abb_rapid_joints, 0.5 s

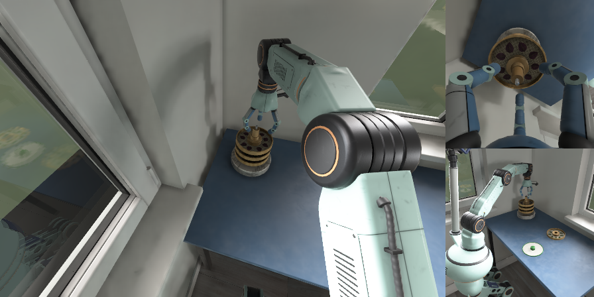R joints -21 39 48 -4 84 -163, 577 218 998, -1 -1 -100, -100 -8 1, 74, tips 0 -45 146, 39 22 146, -39 22 146. Torso joints 190. Base. Camera 54 230 1436, 64 16 -75, 24 -97 0
MoveAbsJ [-21.1,38.9,48.0,-4.0,83.7,-163.5], vmax, fine, tool0;
g_MoveTo 74.0;
Set_thumb [0.0,-45.2,146.1];
Set_index [39.1,22.4,146.3];
Set_middle [-38.7,22.3,146.3];
Set_torso [189.8];
Set_base [0.0,0.0,0.0];

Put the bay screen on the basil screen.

MoveAbsJ [-11.6,31.8,63.6,-2.3,74.4,-162.3], vmax, fine, tool0;
g_MoveTo 75.0;
Set_thumb [0.0,-45.4,146.1];
Set_index [39.4,22.6,146.4];
Set_middle [-38.9,22.5,146.3];
Set_base [-0.1,-0.1,0.0];
